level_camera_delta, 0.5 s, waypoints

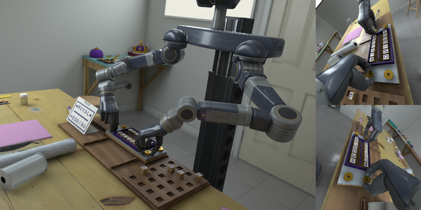R -150 479 1067, 2 100 -5, 35 -5 -94, 19, tips 14 30 124, 24 64 125, 7 64 125, -9 40 60, -21 39 54. L 14 479 881, -5 100 2, 94 5 -34, 19, tips 16 -30 123, 24 -64 125, 6 -64 125, -10 -40 60, -21 -40 54. Base. Camera 530, 3 32 95, 99 -10 0

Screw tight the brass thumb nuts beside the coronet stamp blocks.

R503501500500591501485t503510497i499496499m500496499r500501497l500501498 L499500498501592500486t500494499i499507498m500504499r500500497l500500498 B500500500
